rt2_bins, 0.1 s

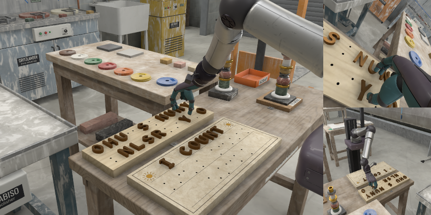R 704 -114 69, 0 0 -100, 100 9 0, 55, tips 15 12 124, 24 82 125, 6 82 125, -10 40 66, -21 39 59. Base. Camera -52 713 601, 66 -62 -43, -68 -73 1

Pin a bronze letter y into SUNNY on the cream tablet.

0 138 114 128 128 128 128 110 128 128 128 128 128 128 128 128 128 128 128 128 128 128 128 128 128 128
